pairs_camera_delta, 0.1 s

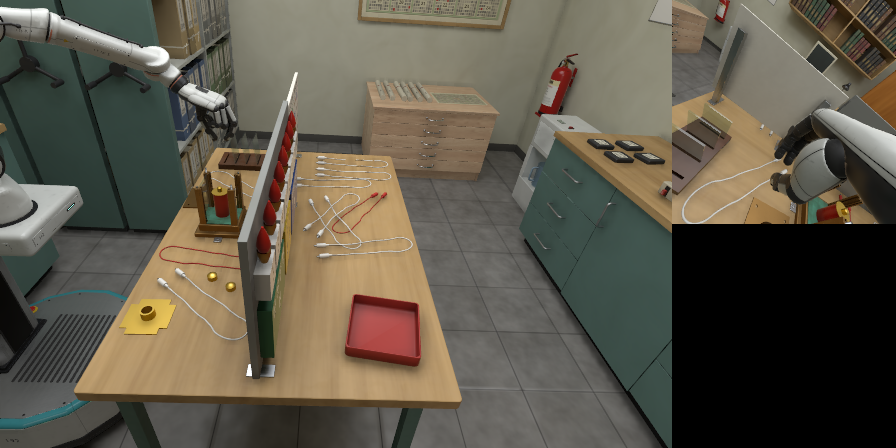R -409 -315 1375, 9 82 56, 100 -9 -2, 24, tips 21 44 177, 33 89 178, 9 89 178, -14 57 94, -30 55 85. Base. Camera 753, 6 -82 -57

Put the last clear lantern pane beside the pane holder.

position x=+2 y=+20 z=-51 rotation rx=-0.2 ry=-0.7 rz=+1.8 thumb thumb_x=+0 thumb_y=+0 thumb_z=+0 index index_x=+0 index_y=+0 index_z=+0 middle middle_x=+1 middle_y=+0 middle_z=-1 ring ring_x=+0 ring_y=+0 ring_z=+0 little little_x=+0 little_y=+0 little_z=+0 | base forward=+0 left=+0 turn_left=+0.0
